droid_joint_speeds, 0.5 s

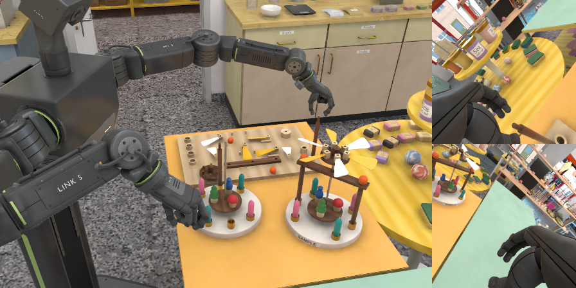R joints 113 75 -96 129 78 -73 48, 454 -250 334, 0 0 -100, 99 17 0, 30, tips 12 18 104, 20 61 105, 6 60 105, -8 34 55, -18 33 50. L joints 94 48 -108 45 96 -45 11, 685 478 215, 0 0 -100, -98 -22 0, 31, tips 13 -17 104, 20 -60 106, 5 -61 106, -9 -34 56, -18 -33 50. Torso joints 781. Base. Camera 668 -802 909, -22 80 -56, 97 26 -1

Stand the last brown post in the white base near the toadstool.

[0.00, 0.00, 0.00, 0.00, 0.00, 0.00, 0.00, 0.63, 0.000, 0.000, 0.000, 0.000, 0.000, 0.000, 0.000, 0.000, 0.000, 0.000, 0.000, 0.000, 0.000, 0.000, 0.000, -0.15, -0.04, 0.04, -0.07, 0.01, 0.11, -0.02, 0.69, 0.000, -0.002, 0.000, 0.000, 0.000, 0.000, 0.000, 0.002, 0.000, 0.002, 0.000, 0.000, -0.001, 0.000, 0.002, 0.000, 0.000, 0.000, 0.000]
